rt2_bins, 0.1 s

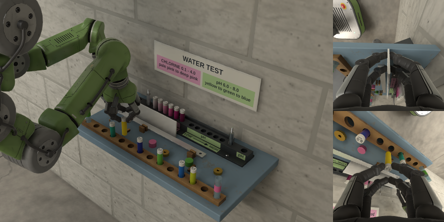R 456 -89 102, 29 21 -93, -57 82 0, 10, tips 18 -13 146, 18 13 146, -18 5 143, -18 -7 143. L 576 87 25, 0 -37 -93, 100 0 0, 0, tips 18 6 146, 18 -8 146, -18 -7 146, -18 6 146. Base. Camera -230 -861 770, 63 56 -54, 66 -75 1

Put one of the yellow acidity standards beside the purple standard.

0 142 118 132 128 128 127 255 128 129 128 128 127 128 128 127 128 128 128 128 128 128 128 128 128 128 255 128 128 128 128 128 128 128 128 128 128 128 128 128 128 128
